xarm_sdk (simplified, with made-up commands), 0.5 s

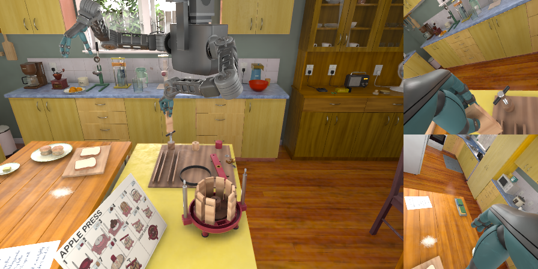R 602 -198 1525, 0 0 -100, 100 0 0, 96, tips 15 -12 123, 21 106 124, 4 106 125, -13 107 122. L 244 4 1168, -2 2 -100, 19 98 2, 13, tips 15 -33 124, 24 -61 125, 6 -60 125, -10 -43 56. Base. Camera 1124 1054 1692, -67 -60 -44, -67 74 0
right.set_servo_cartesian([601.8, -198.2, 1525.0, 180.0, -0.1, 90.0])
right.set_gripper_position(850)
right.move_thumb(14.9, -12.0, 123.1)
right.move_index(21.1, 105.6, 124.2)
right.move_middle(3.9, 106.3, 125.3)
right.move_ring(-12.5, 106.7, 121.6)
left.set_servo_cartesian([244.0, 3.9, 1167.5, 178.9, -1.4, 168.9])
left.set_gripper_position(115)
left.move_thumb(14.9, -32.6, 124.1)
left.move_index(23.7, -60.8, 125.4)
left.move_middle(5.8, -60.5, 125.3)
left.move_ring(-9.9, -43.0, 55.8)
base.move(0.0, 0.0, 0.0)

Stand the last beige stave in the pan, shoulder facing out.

right.set_servo_cartesian([601.8, -198.2, 1525.0, 180.0, 0.0, 90.0])
left.set_servo_cartesian([328.7, 136.2, 1178.6, 177.9, -2.2, 205.7])
left.set_gripper_position(0)
left.move_thumb(16.2, -45.8, 120.2)
left.move_index(22.6, -54.0, 123.3)
left.move_middle(5.5, -53.6, 122.4)
left.move_ring(-9.8, -43.0, 55.7)
base.move(-0.1, 0.0, 0.0)
